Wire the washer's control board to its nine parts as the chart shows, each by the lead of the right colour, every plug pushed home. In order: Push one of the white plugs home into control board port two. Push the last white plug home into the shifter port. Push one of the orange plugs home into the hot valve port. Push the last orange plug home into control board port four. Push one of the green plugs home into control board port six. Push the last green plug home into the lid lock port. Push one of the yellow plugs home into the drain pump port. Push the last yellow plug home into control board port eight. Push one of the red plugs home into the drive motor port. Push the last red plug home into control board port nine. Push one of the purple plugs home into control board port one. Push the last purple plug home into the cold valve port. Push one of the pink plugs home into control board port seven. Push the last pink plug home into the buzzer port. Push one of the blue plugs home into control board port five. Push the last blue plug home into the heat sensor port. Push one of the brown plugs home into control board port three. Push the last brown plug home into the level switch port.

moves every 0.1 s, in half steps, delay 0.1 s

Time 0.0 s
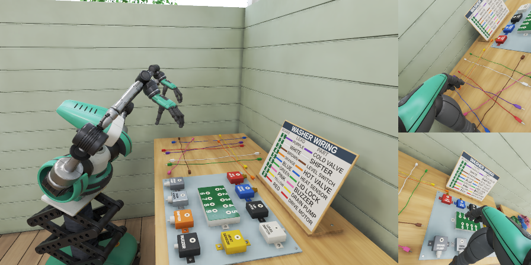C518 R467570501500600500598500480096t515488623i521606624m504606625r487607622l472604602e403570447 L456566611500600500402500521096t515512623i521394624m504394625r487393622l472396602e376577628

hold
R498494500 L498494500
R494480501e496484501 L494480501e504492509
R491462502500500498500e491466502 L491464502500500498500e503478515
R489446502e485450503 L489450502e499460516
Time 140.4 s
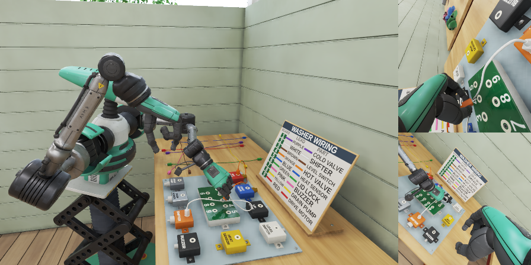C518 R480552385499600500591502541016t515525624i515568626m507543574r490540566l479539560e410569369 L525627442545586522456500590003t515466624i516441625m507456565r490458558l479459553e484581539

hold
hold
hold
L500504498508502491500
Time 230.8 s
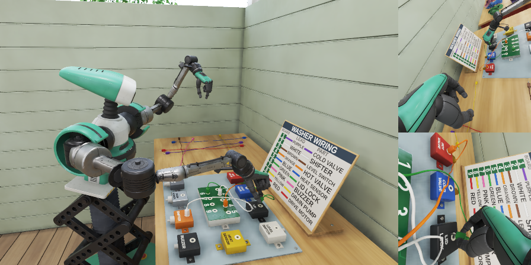C518 R560630445533591474555504584002t516534624i516557626m507545563r489543556l478541551e457583401 L507552576500600500424500565015t515474624i516432626m506456574r490460566l479461560e445571614

R500492500
R503488495500500498500
R508488489t501511497i502487496
R508496489t501507498i501492497
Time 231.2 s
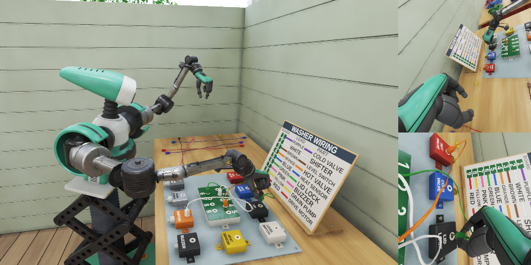C518 R561628444534590474555504584002t516534624i516557626m507545563r489543556l478541551e457583401 L507552576500600500424500565015t515474624i516432626m506456574r490460566l479461560e445571614

R505502495
R504506499
R504506499
R506508499
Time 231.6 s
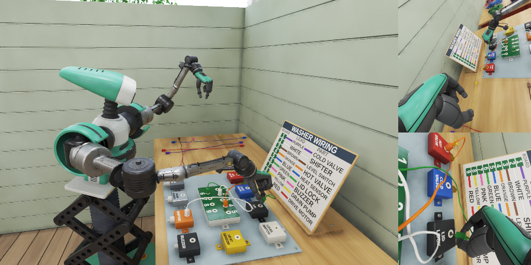C518 R562629443534590474555504584003t517533624i516557626m507545563r489543556l478541551e458583402 L507552576500600500424500565015t515474624i516432626m506456574r490460566l479461560e445571614

R506508499
R504506501
R500504500
R496502501
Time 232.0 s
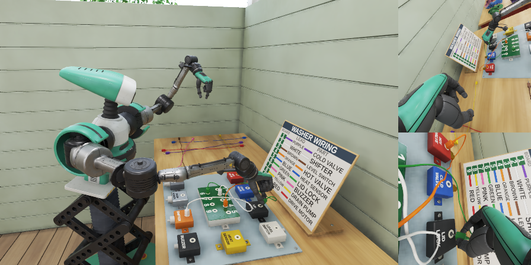C518 R563631443534590474555504584003t516533624i516557625m507545563r489543556l478541551e458584403 L507552576500600500424500565015t515474624i516432626m506456574r490460566l479461560e445571614

R491502502
R491502504
R491502504i501492498
R491502504t502510497i502490497e495492493
